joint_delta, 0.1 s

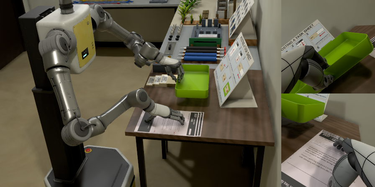R joints 22 40 -59 118 10 -60 76, 526 -81 0, -3 33 -94, 99 10 0, 104, tips 6 -39 114, 25 142 112, 6 142 113, -11 142 108. L joints 22 47 -55 129 -7 -78 72, 554 184 102, 29 -1 -96, -96 2 -29, 0, tips 17 -43 133, 25 -56 136, 7 -56 135, -11 -56 131. Torso joints 711. Base. Camera 835 -1506 1000, -25 83 -49, 97 24 -7

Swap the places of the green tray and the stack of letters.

R465504498528470491509500t500500501i500500500m499499501r499498502 L500500500500498500500500t500469485i494528484m499507496r500505498 B500500500
